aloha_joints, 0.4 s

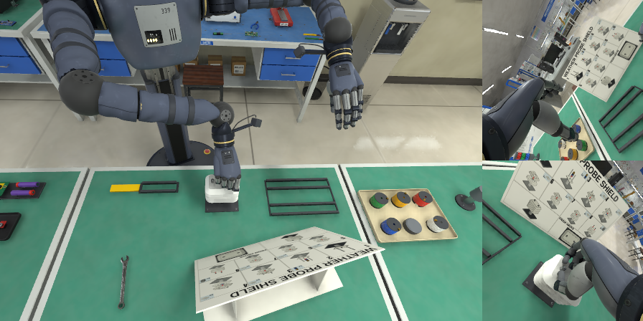R joints 84 4 -108 83 48 -77 103, 573 47 134, 0 -1 -100, 98 -22 0, 8, tips 18 31 107, 18 63 108, 7 44 73, -10 41 65, -22 40 58. L joints 108 74 -106 105 77 -34 0, 610 348 346, 42 10 -90, -77 56 -30, 92, tips 15 6 124, 21 -101 125, 4 -100 126, -12 -101 122, -27 -97 106. Torso joints 769. Camera 900 -137 763, -50 32 -80, 45 89 8
[1.879, 1.291, -1.855, 1.828, 1.336, -0.595, 0.006, 0.96, 0.015, 0.006, 0.124, 0.021, -0.101, 0.125, 0.004, -0.100, 0.126, -0.012, -0.101, 0.122, -0.027, -0.097, 0.106, 1.469, 0.075, -1.877, 1.447, 0.840, -1.345, 1.803, 0.08, 0.018, 0.031, 0.107, 0.018, 0.063, 0.108, 0.007, 0.044, 0.073, -0.010, 0.041, 0.065, -0.022, 0.040, 0.058, 0.769]

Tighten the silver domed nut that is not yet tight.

[1.886, 1.290, -1.851, 1.826, 1.345, -0.605, 0.001, 0.95, 0.015, 0.006, 0.124, 0.021, -0.101, 0.125, 0.004, -0.100, 0.126, -0.012, -0.100, 0.121, -0.028, -0.100, 0.105, 1.545, 0.235, -1.953, 1.534, 0.912, -0.832, 1.195, 0.08, 0.018, 0.031, 0.107, 0.018, 0.063, 0.108, 0.007, 0.044, 0.074, -0.010, 0.040, 0.066, -0.021, 0.039, 0.059, 0.765]
